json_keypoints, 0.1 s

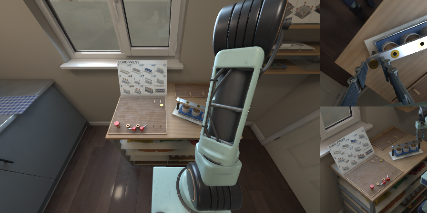R 419 -250 1036, 0 0 -100, 55 84 0, 38. Base. Camera -2 135 1561, 65 0 -76, 1 -100 0
{"arm": {"points": [419.2, -249.6, 1156.4, 403.4, -274.2, 1036.5, 434.9, -225.9, 1036.3]}, "base": [0.0, 0.0, 0.000]}

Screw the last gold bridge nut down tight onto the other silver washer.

{"arm": {"points": [425.0, -235.9, 1179.9, 411.1, -264.9, 1060.0, 439.3, -207.8, 1059.8]}, "base": [-0.1, 0.0, 0.000]}
